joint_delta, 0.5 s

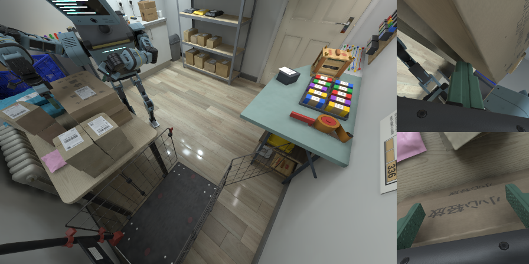R joints -6 133 27 85 121 -80 89, 532 -451 990, -3 -8 -100, -96 -28 5, 107. L joints 115 -2 -70 65 -57 86 -147, 450 -157 996, -54 -55 -64, -32 -56 76, 0. Torso joints 349. Base. Camera 1539 -93 1490, -54 34 -77, 55 84 -2

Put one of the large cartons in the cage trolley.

R502503499537497519534497 L498463494445492502477500 B500500500
